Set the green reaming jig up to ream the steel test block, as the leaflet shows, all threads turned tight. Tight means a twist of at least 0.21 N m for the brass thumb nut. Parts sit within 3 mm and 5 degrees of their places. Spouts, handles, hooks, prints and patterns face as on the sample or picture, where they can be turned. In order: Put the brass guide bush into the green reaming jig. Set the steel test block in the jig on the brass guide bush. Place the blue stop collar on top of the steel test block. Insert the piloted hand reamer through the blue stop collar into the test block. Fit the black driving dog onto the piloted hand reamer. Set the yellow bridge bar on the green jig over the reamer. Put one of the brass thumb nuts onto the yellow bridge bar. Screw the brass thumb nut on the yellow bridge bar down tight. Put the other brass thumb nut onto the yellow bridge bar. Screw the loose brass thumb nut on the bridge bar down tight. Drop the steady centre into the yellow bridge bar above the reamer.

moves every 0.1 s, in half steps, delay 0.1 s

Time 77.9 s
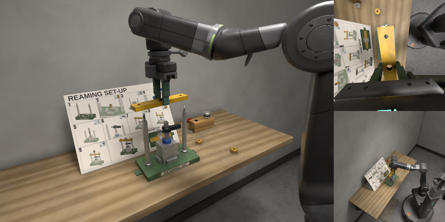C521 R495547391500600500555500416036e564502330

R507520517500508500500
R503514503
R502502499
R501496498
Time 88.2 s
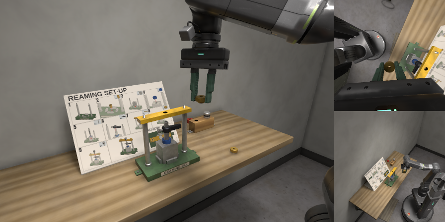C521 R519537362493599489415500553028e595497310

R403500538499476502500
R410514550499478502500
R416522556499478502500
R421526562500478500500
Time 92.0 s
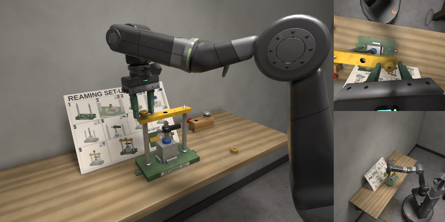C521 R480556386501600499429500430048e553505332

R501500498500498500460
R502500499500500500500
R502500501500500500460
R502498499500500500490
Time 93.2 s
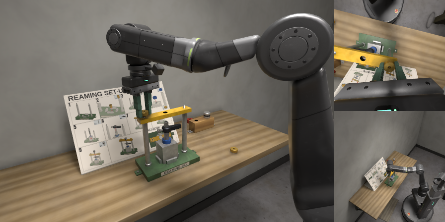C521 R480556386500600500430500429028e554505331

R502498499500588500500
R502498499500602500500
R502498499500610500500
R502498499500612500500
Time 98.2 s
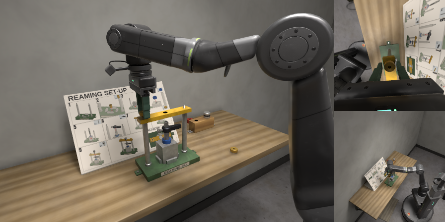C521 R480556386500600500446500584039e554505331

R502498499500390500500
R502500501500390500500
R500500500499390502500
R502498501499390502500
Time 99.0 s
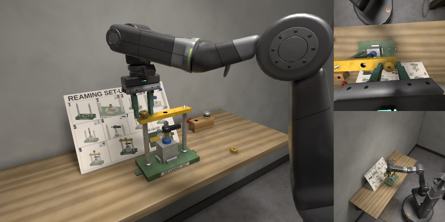C521 R480556386500600500419500441039e554505331

R502500501500486500500
R502498499
R502498499499500502461
hold
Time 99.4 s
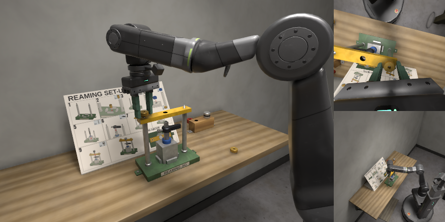C521 R480556386500600500432500427039e554505331

hold
hold
hold
hold
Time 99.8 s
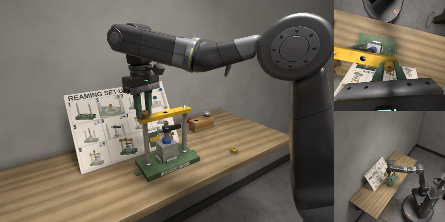C521 R480556386500600500432500427029e554505331

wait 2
R500500500500530500500
R500500500500564500500
R502500501500588500500
R502500501500602500500
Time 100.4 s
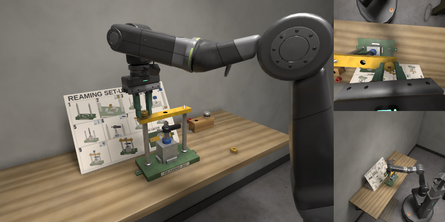C521 R480556386500600500417500444029e554505331

R502500501500610500500
R502500501500612500500
R502500499498612499500
R502500499498610499500
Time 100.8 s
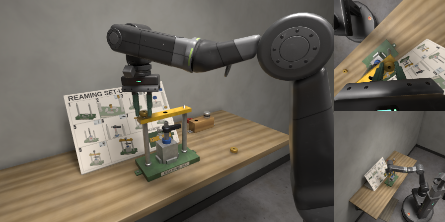C521 R480556386499600500402499521029e554505331

R502500499500610500500
R502500499501610498500
R504500499498612499500
R504500499498612499500
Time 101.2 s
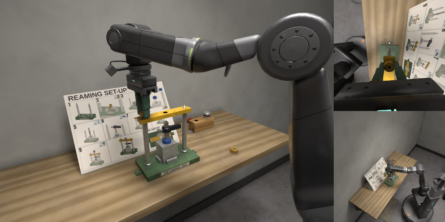C521 R479556386500600500450500586029e554505331

R504500499498610499500
R504500499498610499500
R503500497498612499500
R503500497498612499500
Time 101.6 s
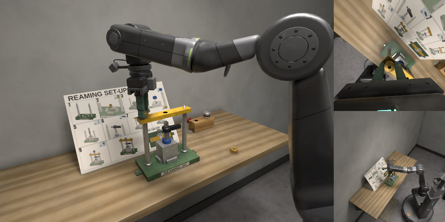C521 R479556386500600500530500595029e554505331

R503500497498610499500
R503500497498610499500
R503500497500612500500
R503500497500612500500
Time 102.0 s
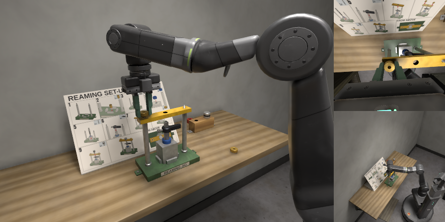C521 R480556387500600500591500541029e554505331

R503500497499610502500
R503500497498610501500
R501500496498610499500
R501500496500608500500
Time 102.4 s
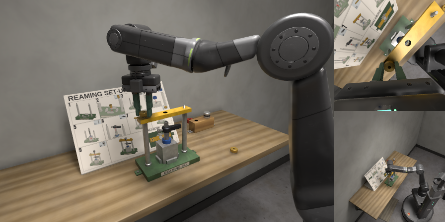C521 R480556387500600500592500460029e554505331

R501500496500594500500
R501500496500576500510
R501500498500544500500
hold
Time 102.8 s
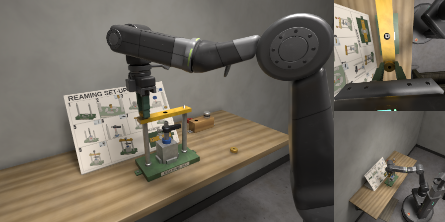C521 R480556386500600500544500410029e554505331

hold
R502498499499500502500
hold
hold
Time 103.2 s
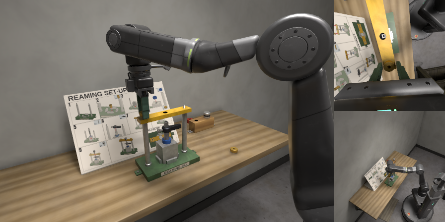C521 R480556386500600500538500407039e554505331

hold
hold
R502500501500470500500
R502500499500436500500
R502498499500412500500
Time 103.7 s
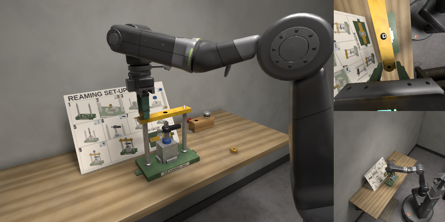C521 R480556386500600500546500411039e554505331

R502498499500398500500
R502500501500392500500
R502500501500390500500
R502498501500388500500
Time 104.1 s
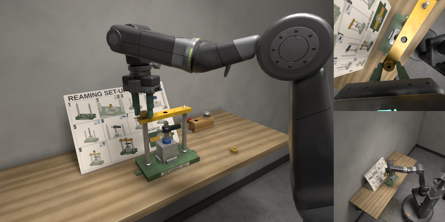C521 R480556386500600500593500464039e554505331

R502498499500388500500
R502498499500390500500
R502498501499390502500
R502500501499390502500
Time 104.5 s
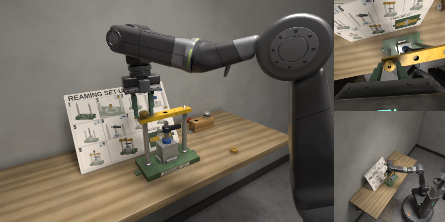C521 R480556386500600500589500546039e554505331

R502500501500388500500
R502498499502388501500
R502498499502390501500
R502498499500390500500
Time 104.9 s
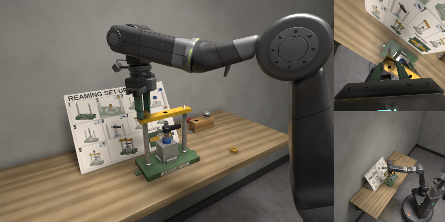C521 R480556386500600500526500597039e554505331

R500500500500390500500
R502500501500390500500
R502498499500388500500
R502498501500388500500
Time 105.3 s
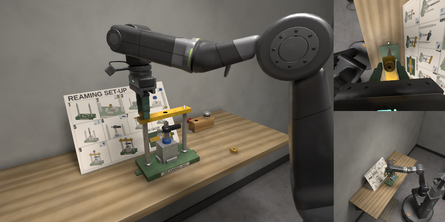C521 R480556386500600500446500584039e554505331

R502500501500390500500
R502500501502390501500
R502498499501390502500
R502498499500388500500
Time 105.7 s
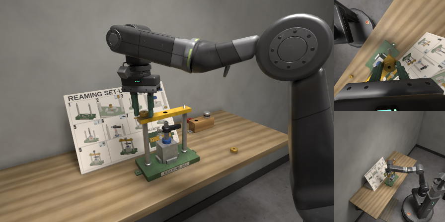C521 R480556386500600500401500516039e554505331

R502500501500392500500
R502500501500406500500
R502498499500424500500
R502498499500456500500
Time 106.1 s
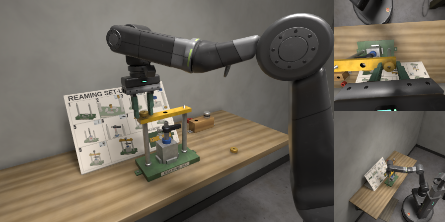C521 R480556386500600500419500442039e554505331

hold
hold
R502498501500500500461
hold
R502500499
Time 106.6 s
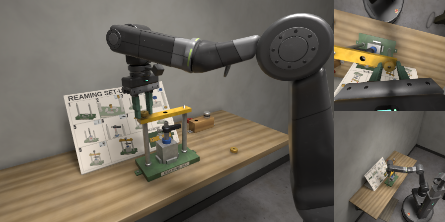C521 R480556386500600500432500427039e554505331

R502500499
hold
hold
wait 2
R500498500499530502500
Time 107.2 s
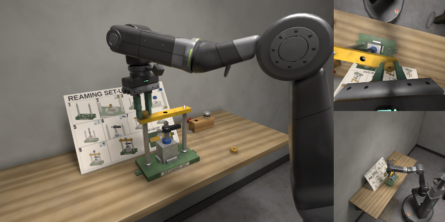C521 R480556386500600500432500427029e554505331

R500498500499564502500
R500498500500588500500
R502498501500604500500
R502498501500610500500
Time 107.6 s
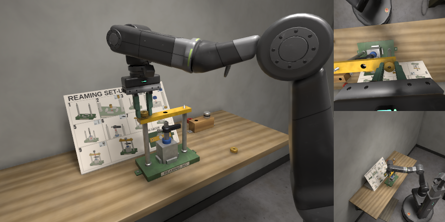C521 R480556386500600500409500460029e554505331

R502498501500612500500
R502498501500612500500
R502498499500610500500
R502498499500610500500
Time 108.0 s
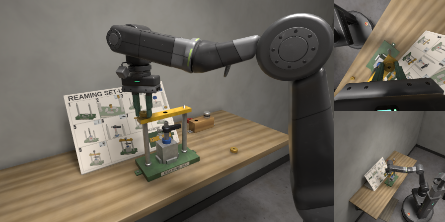C521 R479556386500600500409500541029e554505331

R502498499500612500500
R504498499500612500500
R504498499500610500500
R504498499500610500500
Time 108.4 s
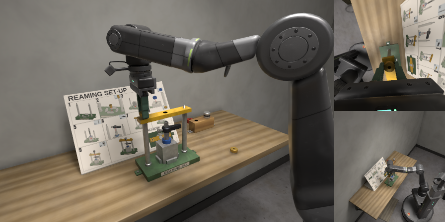C521 R479556386500600500469500595029e554505331

R504498499500612500500
R505498497500612500500
R503500497498610499500
R503500497498610499500
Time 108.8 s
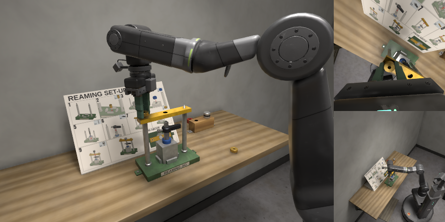C521 R479556386499600500550500587029e554505331

R503500497498610499500
R503500497498612499500
R503500497498612499500
R503500497500610500500
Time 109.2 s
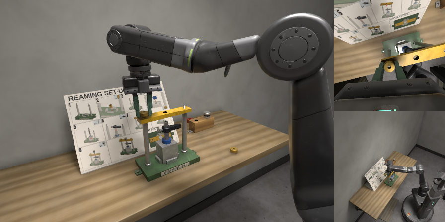C521 R480556387500600500598500521029e554505331

R503500497500610500500
R501500496498610499500
R501500496498608501500
R501500496499596502500
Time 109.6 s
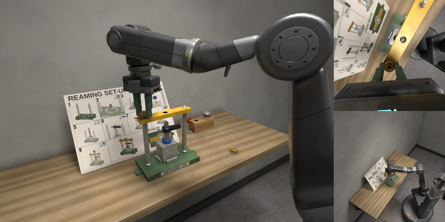C521 R480557387500600500582500442029e554505331

R501500496500576500510
R501500498500542500500
R501500498500514500500
hold
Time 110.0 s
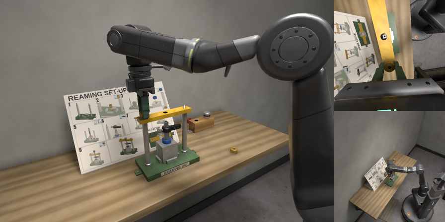C521 R480557386500600500539500408029e554505331

hold
hold
R502498499
hold
hold
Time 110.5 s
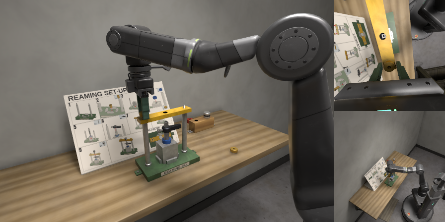C521 R480557386500600500538500408039e554505331

hold
R502498501500470500500
R502498501500438500500
R502500499500412500500
R502500499500398500500
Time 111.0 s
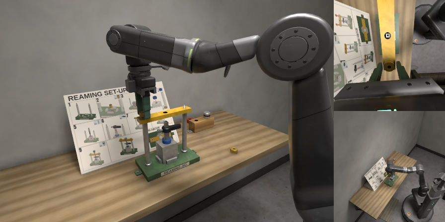C521 R480556386500600500558500418039e554505331

R502498501500392500500
R502498501500390500500
R502500499500388500500
R502500499500388500500
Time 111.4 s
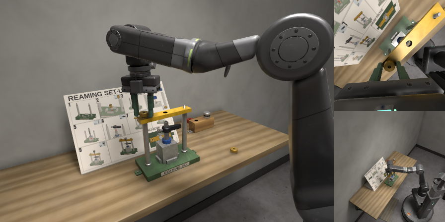C521 R480557386500600500599500484039e554505331

R502498501500390500500
R502498501500390500500
R502500499500388500500
R502500499500388500500
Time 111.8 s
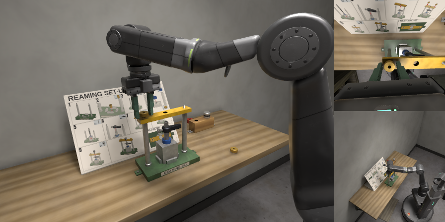C521 R480557386500600500578500563039e554505331

R502498501500390500500
R502498501500390500500
R502498501500390500500
R502498499500390500500
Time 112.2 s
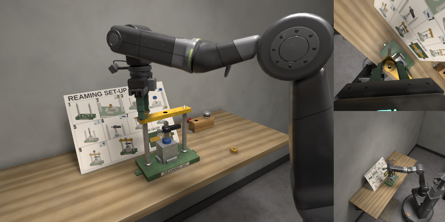C521 R480557386500600500505500600039e554505331

R502500499500388500500
R502500499500388500500
R502498501500390500500
R502498501500390500500
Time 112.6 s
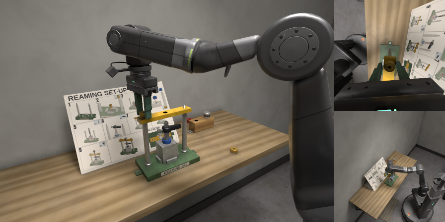C521 R480557386500600500429500571039e554505331

R502500501500390500500
R502500499499388502500
R502498499499388502500
R502498501502392501500
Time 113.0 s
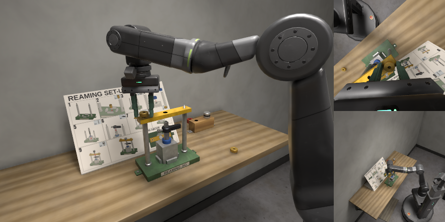C521 R480557386500600499400500495039e554505331

R502500501502406501500
R502500499500426500500
R502498499500458500500
R500498500500486500500
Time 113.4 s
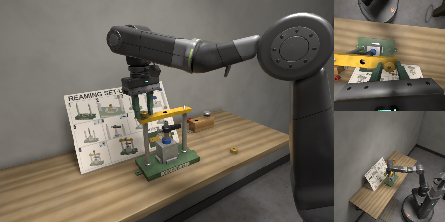C521 R480557386500600500427500432039e554505331

hold
R502500501500500500461
hold
R502498499
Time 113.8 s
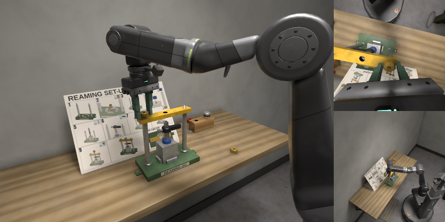C521 R479557386500600500432500427039e554505331

hold
hold
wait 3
R502498499499530502500
R502498499499562502500
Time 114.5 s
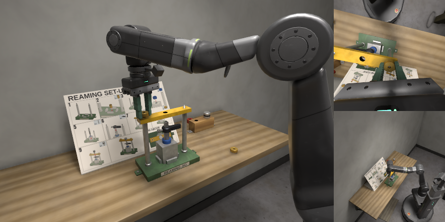C521 R480557386500600500432500427029e554505331

R502498499500588500500
R502498499498604499500
R502498499498610499500
R502498499500610500500
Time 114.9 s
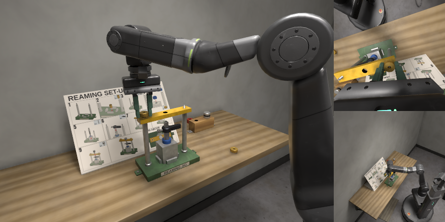C521 R480557386500600500402500480029e554505331

R502498499500610500500
R502498499500610500500
R502498499500612500500
R502498499500612500500
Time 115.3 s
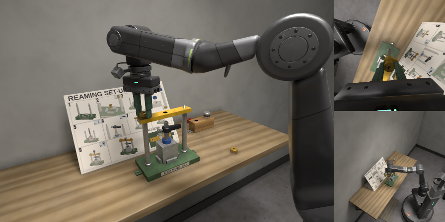C521 R480557386500600500419500558029e554505331

R502498499500610500500
R502498499500610500500
R502498499500612500500
R502498499500612500500
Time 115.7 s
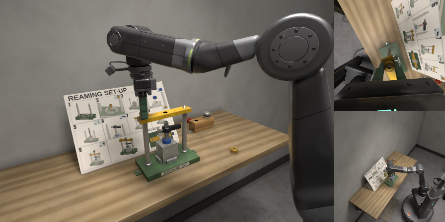C521 R480557386500600500489500599029e554505331

R502498499500610500500
R502498499500610500500
R502498499500610500500
R502498499500612500500
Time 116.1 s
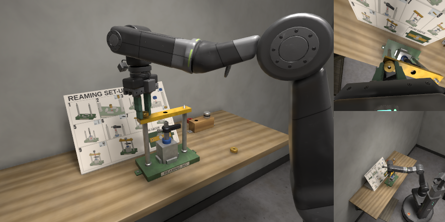C521 R480557386500600500566500575029e554505331

R502498499500612500500
R502498499500610500500
R502498499500610500500
R502498499500612500500
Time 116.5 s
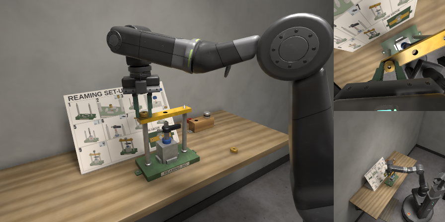C521 R480557386500600500600500501029e554505331

R502498499500612500500
R502498499500608500500
R502498499500594500500
R502498499500576500510
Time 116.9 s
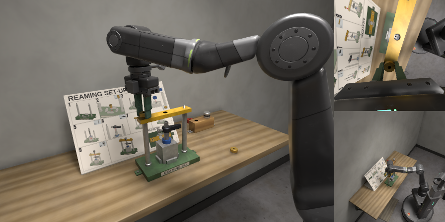C521 R480557386500600500568500427029e554505331

R502498499500544500500
hold
hold
hold
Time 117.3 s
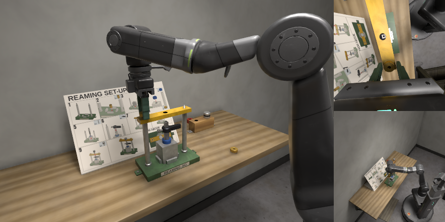C521 R480557386500600500538500407039e554505331

hold
hold
R502500499499470502500
R502500499499438502500
R502498501500412500500
